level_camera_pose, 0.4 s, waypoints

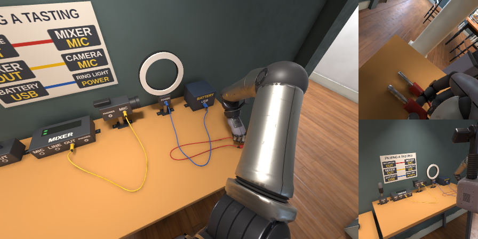R 257 536 401, 14 99 3, 21 0 -98, 2, tips 14 28 90, 15 48 92, 5 37 55, -9 35 49. Base. Head -40 46. Camera 549, 0 72 70, 100 0 0
R564634350514599503521500402002t500500500i500500500m500500500r500500500 B500500500 E500500

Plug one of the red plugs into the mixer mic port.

R547619349504599514545511411000t503518490i504482488m500501498r500501498 E502500
